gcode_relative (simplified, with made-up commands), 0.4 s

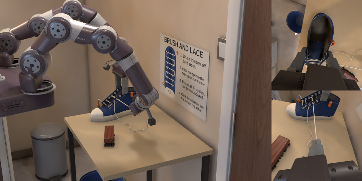R 471 -239 115, 24 76 -60, 94 -2 34, 1. L 530 -6 131, 0 0 -100, -3 -100 0, 57. Base. Camera -353 -1557 782, 50 80 -35, 85 -53 -1

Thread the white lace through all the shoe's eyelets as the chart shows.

T1 G91 G1 X-0.3 Y-8.3 Z0.8 A-0.4 B0.0 C-0.5 S0.0
T2 G91 G1 X0.0 Y0.0 Z0.0 A0.0 B0.0 C0.0 S46.8
